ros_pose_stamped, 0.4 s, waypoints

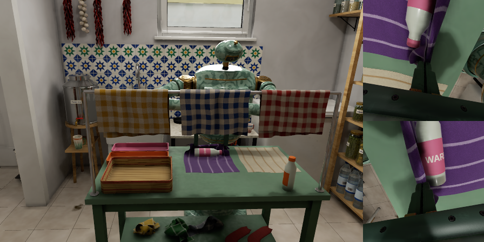R 362 -198 66, 0 0 -100, 100 0 0, 2. L 363 -34 67, 0 0 -100, -100 0 0, 2. Base. Camera 1637 -348 596, -95 5 -30, 5 100 2
right_pose: {position: {x: 0.3622, y: -0.1984, z: 0.0661}, orientation: {x: -0.707, y: -0.707, z: 0.002, w: 0.000}}
right_gripper: {position: 0.0016}
left_pose: {position: {x: 0.3634, y: -0.0337, z: 0.0669}, orientation: {x: 0.708, y: -0.706, z: -0.001, w: 0.001}}
left_gripper: {position: 0.0017}
base: {forward: 0.0000, left: 0.0000, turn_left: 0.000}

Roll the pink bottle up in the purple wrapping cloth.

right_pose: {position: {x: 0.3707, y: -0.1992, z: 0.0668}, orientation: {x: -0.707, y: -0.707, z: 0.004, w: -0.002}}
right_gripper: {position: 0.0027}
left_pose: {position: {x: 0.3714, y: -0.0355, z: 0.0677}, orientation: {x: 0.708, y: -0.707, z: -0.003, w: -0.001}}
left_gripper: {position: 0.0033}
